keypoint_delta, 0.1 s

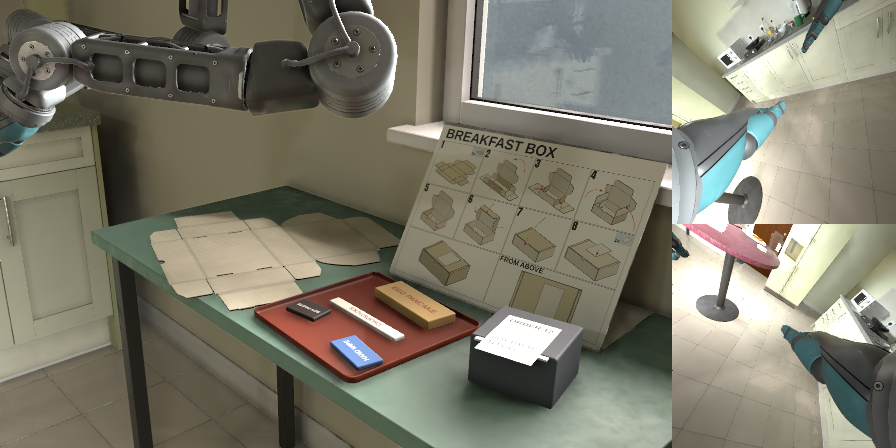R -594 283 1154, 1 100 0, -86 1 -52, 28, tips 56 104 75, 27 141 100, 5 153 102, -17 145 97. L -433 279 869, 0 100 0, 98 0 -18, 28, tips 55 -104 75, 26 -141 100, 5 -153 102, -17 -145 97. Base. Camera 1330, 0 33 94, 100 0 0

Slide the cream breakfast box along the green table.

R501500500495501498503501503t500500500i500503497m500500500r500500500 L500500501497500500506501498t500500500i501497497m500500500r500500500 B503491547
